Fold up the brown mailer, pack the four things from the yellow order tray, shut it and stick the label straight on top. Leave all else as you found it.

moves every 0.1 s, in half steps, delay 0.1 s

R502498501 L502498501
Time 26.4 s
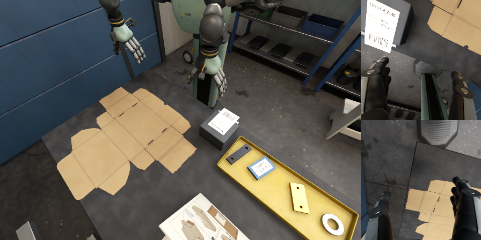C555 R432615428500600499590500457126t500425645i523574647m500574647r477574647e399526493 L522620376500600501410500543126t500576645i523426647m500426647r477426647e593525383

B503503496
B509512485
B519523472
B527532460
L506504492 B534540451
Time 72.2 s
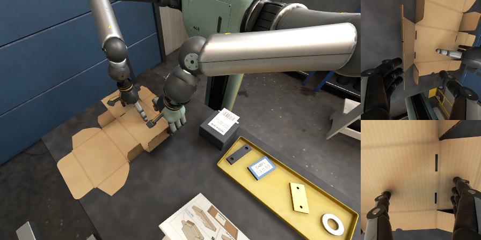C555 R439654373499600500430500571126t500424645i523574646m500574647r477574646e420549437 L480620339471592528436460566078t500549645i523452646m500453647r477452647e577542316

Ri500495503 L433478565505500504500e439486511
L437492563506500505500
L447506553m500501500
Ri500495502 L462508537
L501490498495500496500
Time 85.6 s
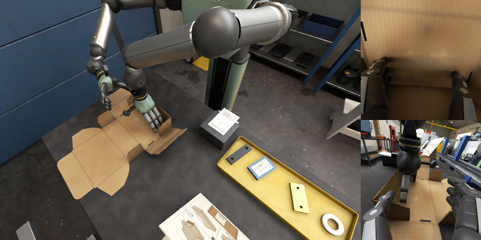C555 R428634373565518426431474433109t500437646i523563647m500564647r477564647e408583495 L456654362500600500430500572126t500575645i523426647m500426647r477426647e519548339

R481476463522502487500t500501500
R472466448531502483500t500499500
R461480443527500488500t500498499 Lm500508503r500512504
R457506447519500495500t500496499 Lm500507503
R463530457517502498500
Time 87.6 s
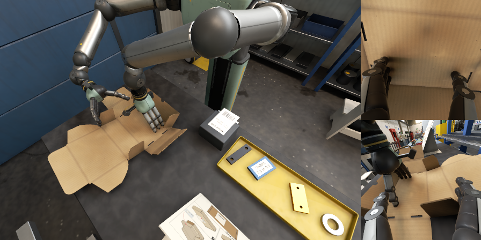C555 R420637363574528439434513426126t500419642i523580643m500581642r477590638e406582475 L456654362500600499430500572126t500575645i523426647m500427647r477426647e518547339

R542470544501488488500t500488490i500512492m500511493r500505495 Li500503500m500505501
R544480551497488490500t500487489i500513491m500512492r500506494 L504522501
R547496551495490494500t500488489i500511492m500511492r500509492
R548510546491494496500t500492493r500509492 Lm500504502r500510504
R547520541490498497500m500504497r500509492 Li500502501
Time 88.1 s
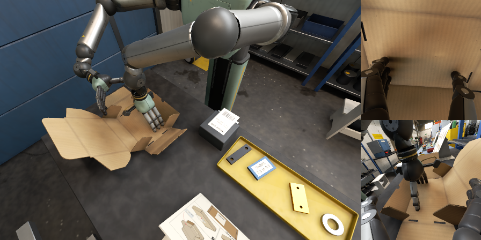C555 R430629375581521445442513420126t500402629i523598631m500598631r477600630e406580485 L456654362500600500430500572126t500575645i523427646m500427646r477427646e518547339

R545526537490498497500t500498498
R537532531486498499500i500503498 Lt500494503i500502502
R523536523480500500500r500503496
R514538515480498510500r500503497
R507542508488496529500r500503497
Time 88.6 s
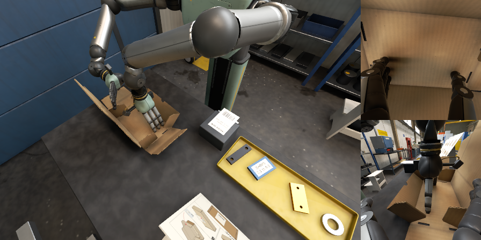C555 R439634383581514443443494418126t500398625i523602629m500600630r477604627e408584495 L456654363500600500430500572126t500575645i523426647m500426647r477426647e518548339

R504540501495500539500 Lr500510503
R505538496500508540500r500501498 Lt500495502
R511532488503520530500r500500499 Lm500504501
R516522482505534516500r500500499
R515516484505532506500 Lt500495501i500502500
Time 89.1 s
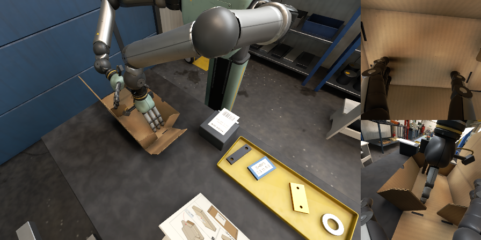C555 R441642382569534436445466423126t500398625i523602629m500600630r477604628e408579498 L456654363500600500430500572126t500575646i523426647m500427647r477426647e518548339

hold
Lm500503501r500509503
R501508498506502495500 Lt500495502
Lm500503502
Li500501501
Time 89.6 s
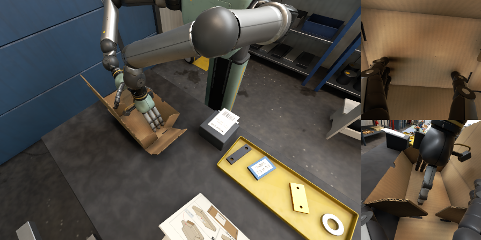C555 R442643380557537427437463432126t500398625i523602629m500600630r477602629e409580502 L456654363500600500430500572126t500575645i523426646m500426646r477426647e518548339

hold
R498508499503500492500t500503503i500496502m500496502r500496502
R495506496500500490500t500507507i500492505m500492505r500492505 Lm500503501
R495506496500500487500t500510509i500490507m500490507r500489507 Lt500496502r500509504
R496504499499498484500t500499499i500490507m500489507r500488508
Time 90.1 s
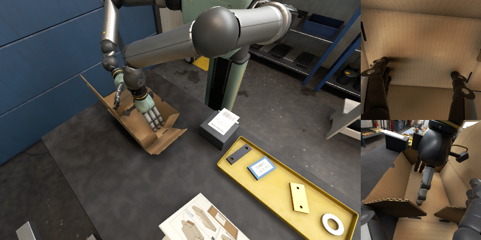C555 R442643380558535426436463432126t500400628i523596633m500595633r477598632e409580502 L456654363500600499430500572126t500575645i523426647m500426647r477426647e518548339

R496504499498496483500i500489508m500489507r500487509
R496506499498496483500m500491506 Lt500496502r500509503
R496506502499496484500i500491505m500491506
R495506504499496484500i500491505m500490506
R495506504501498486500i500489505m500489504r500493504 Lt500496502
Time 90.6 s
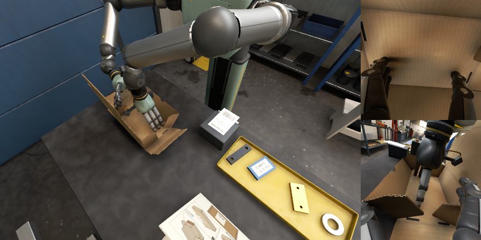C555 R440641380563525427436465432126t500399626i523584641m500582642r477592636e409583501 L456654363500600500430500572126t500575645i523426647m500426647r477426647e518548339

R494506501502498487500i500489504m500488503r500491506
R494506501502498487500i500489502m500490501r500488507
R496508499502498487500i500490501m500490500r500485509
R496508499504498488500i500491500m500490500r500483508
R496508499504498488500i500495500m500496500r500483506 Lt500497501
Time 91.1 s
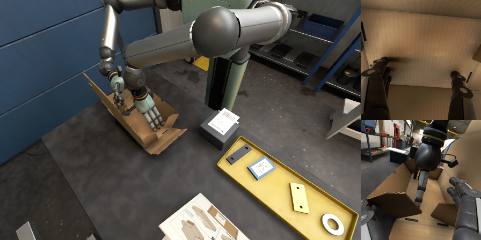C555 R439640380567517428435466432126t500398626i523565647m500562647r477584642e409585500 L456654363500600500430500572126t500575645i523426647m500426647r477426647e518548339

R496508499504498488500i500496500m500496500r500485504
R496508499504498488500i500495500r500490503 Lm500502500r500508502
R496508499504498488500r500491502 Li500501500
R494508501506498489500r500488502
R494508501506498489500r500486502e498504489 Lm500502501
